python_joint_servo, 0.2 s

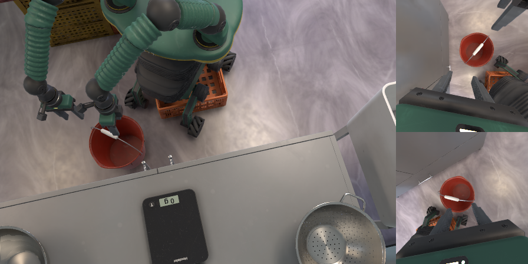R joints 6 43 3 92 9 44 -35, 548 -187 600, 2 15 -99, 42 -90 -13, 56. L joints -15 34 13 95 -17 47 -29, 519 17 669, 12 4 -99, -90 -42 -13, 56. Torso joints 354. Camera 718 469 1857, -25 -13 -96, -43 90 -1
right.servo_j([0.102, 0.753, 0.059, 1.612, 0.160, 0.767, -0.607])
right.gripper.move(0.056)
left.servo_j([-0.255, 0.592, 0.224, 1.657, -0.292, 0.826, -0.504])
left.gripper.move(0.056)
torso.move(0.354)

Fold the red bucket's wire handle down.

right.servo_j([0.137, 0.899, 0.078, 1.544, 0.158, 0.684, -0.672])
left.servo_j([-0.322, 0.686, 0.219, 1.644, -0.362, 0.734, -0.509])
